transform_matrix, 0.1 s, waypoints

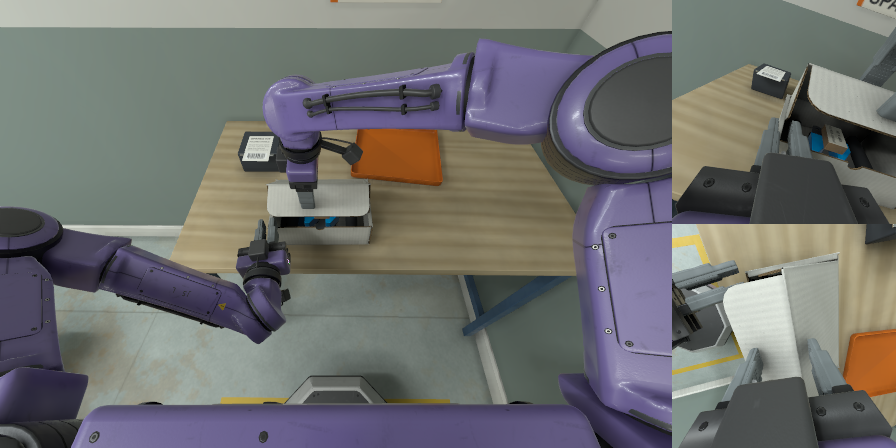R 510 57 184, 17 0 -99, 99 0 17, 60. L 469 152 109, 98 11 -15, 12 -99 10, 15. Base. Head 0 54. Camera 122 0 602, 58 0 -81, 0 -100 0
right matrix: 0.001 0.985 0.170 0.510 1.000 -0.001 0.002 0.057 0.002 0.170 -0.985 0.184; gripper: 0.060
left matrix: 0.133 0.121 0.984 0.469 0.113 -0.988 0.106 0.152 0.985 0.097 -0.145 0.109; gripper: 0.015
base: 0.000 0.000 0.000
head: -0.001 0.950

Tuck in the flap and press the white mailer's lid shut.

right matrix: 0.001 0.985 0.171 0.511 1.000 -0.001 0.001 0.057 0.001 0.171 -0.985 0.183
left matrix: 0.159 0.115 0.981 0.469 0.060 -0.992 0.107 0.177 0.986 0.042 -0.164 0.110
base: -0.001 0.000 -0.001
head: -0.011 0.947
